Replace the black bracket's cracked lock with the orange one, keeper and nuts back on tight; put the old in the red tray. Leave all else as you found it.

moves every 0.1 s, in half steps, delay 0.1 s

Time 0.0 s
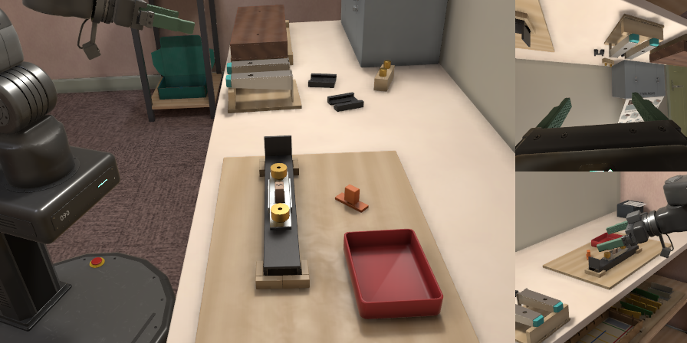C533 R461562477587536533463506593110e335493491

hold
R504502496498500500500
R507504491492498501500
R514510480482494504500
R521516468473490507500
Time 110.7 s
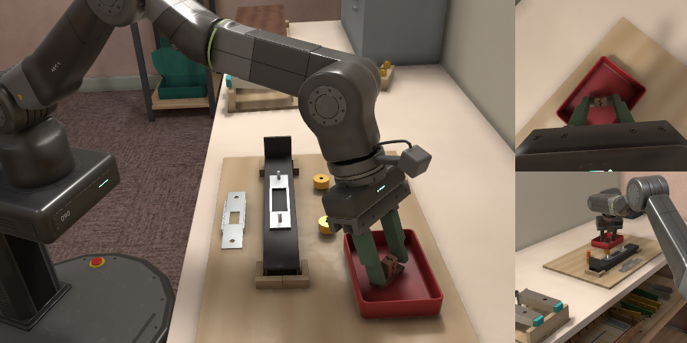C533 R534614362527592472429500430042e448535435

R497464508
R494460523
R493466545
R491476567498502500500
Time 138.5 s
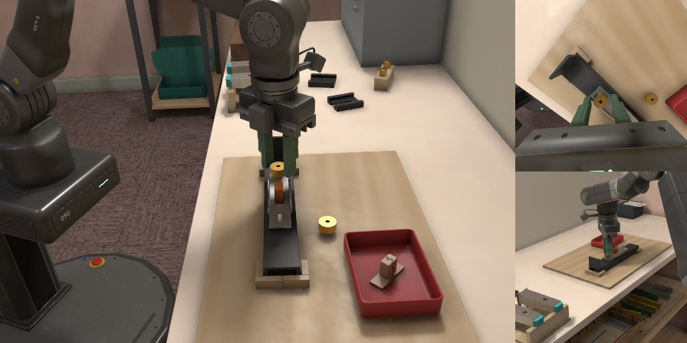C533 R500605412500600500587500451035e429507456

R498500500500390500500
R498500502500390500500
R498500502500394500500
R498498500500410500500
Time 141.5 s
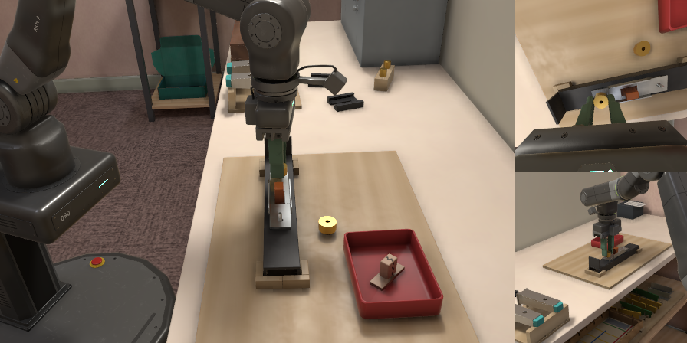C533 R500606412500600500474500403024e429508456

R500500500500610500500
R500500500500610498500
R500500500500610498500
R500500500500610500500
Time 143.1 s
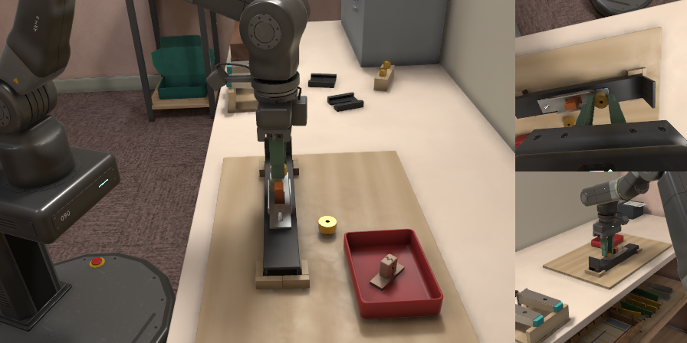C533 R501606412500600500514500599024e429508456

hold
R498500500500500500511
hold
hold
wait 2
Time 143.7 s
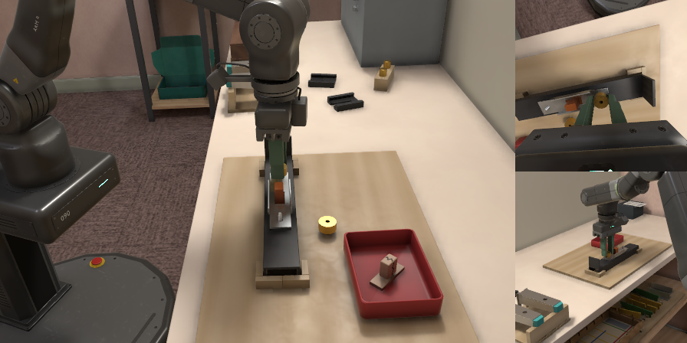C533 R500606412500600500515500599035e429508456

hold
R498496502500494500500
R498496502500472500500
R500496500500446500500
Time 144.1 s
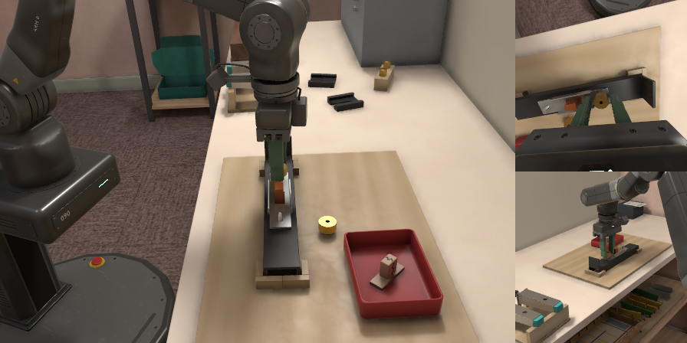C533 R500606412500600500506500600035e429507456

R500496500500420500500
R498498500500400500500
R498496500500392498500
R498496500500390498500
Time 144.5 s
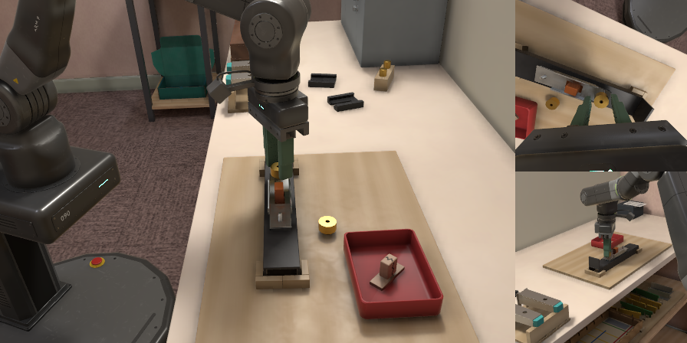C533 R501605412500600500448500586035e429508456

R498498500500390500500
R498498502500390500500
R498498502500392500500
R498498500500392500500
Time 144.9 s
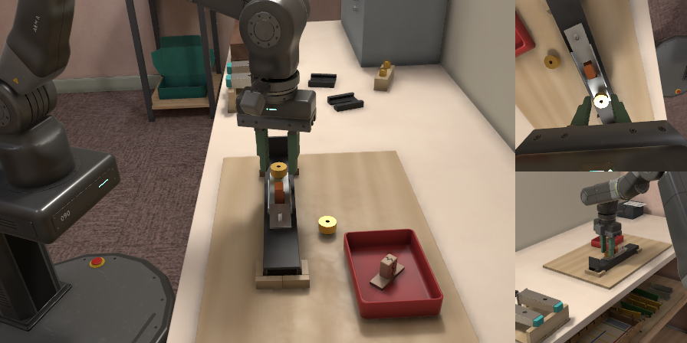C533 R501605412500600500402500519035e429507456

R498500500500390500500
R498498500500390500500
R498498500500390500500
R500498500500390500500
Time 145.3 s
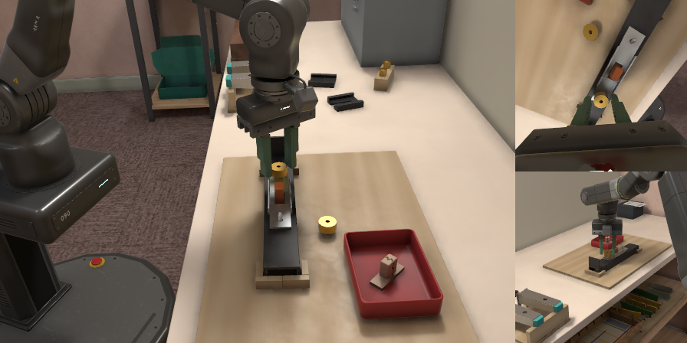C533 R500605412500600500427500432035e429507456

R500498500500390500500
R498498502500390500500
R498498502500390500500
R498498500500390500500
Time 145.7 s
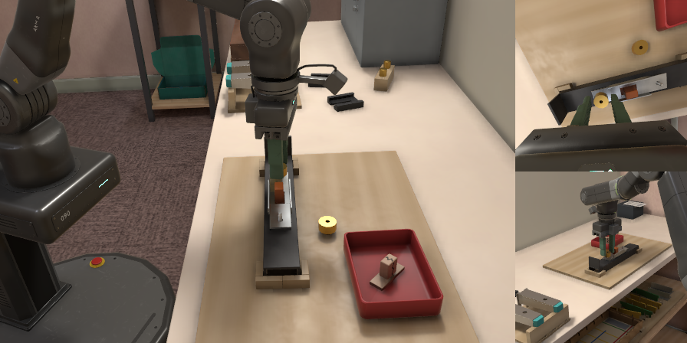C533 R501605412500600500491500400035e429507456

R498498500500392500500
R498498500500392498500
R498500500500390498500
R498500500500390500500
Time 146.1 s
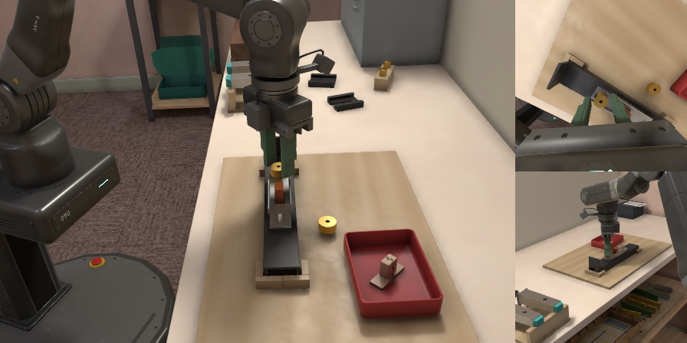C533 R501605412500600500567500426035e429507456

R498500500500390500500
R498500502500390500500
R498500502500390500500
R498500500500394500500
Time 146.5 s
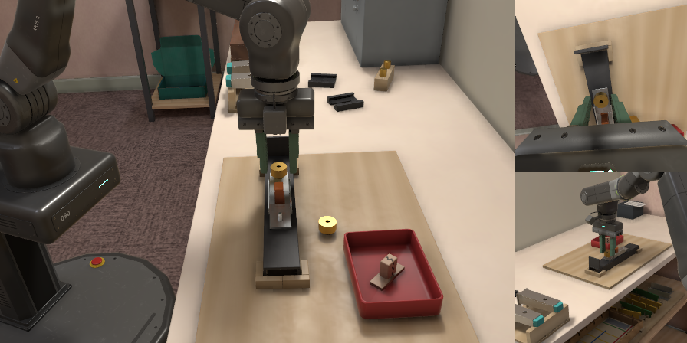C533 R500605412500600500600500501035e429507456

R498498500500410498500
R498498500500432498500
R498500500500462500500
R500500500
